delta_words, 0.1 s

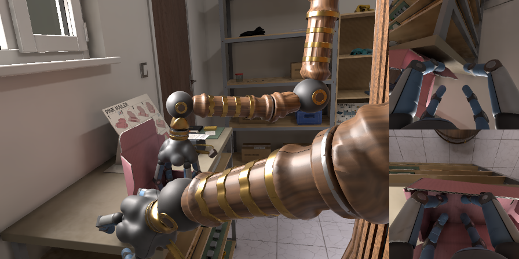R -91 429 883, -13 99 3, -85 -9 -51, 52, tips 0 -36 179, 36 0 179, 0 36 179, -36 0 179. L -179 389 605, -51 57 65, -13 70 -71, 70, tips 0 45 179, 45 1 179, 0 -45 179, -45 0 179. Base. Camera 454, -2 25 97, 100 8 0

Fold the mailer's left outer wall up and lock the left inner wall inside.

R right 1 down 8 away 3 tipaway 0 open 5t500496502i503496502m500500500r500500500 L left 2 up 24 away 22 cw 4 tipright 4 open 1t500501500i500499500m500500500r500500500 B500500500
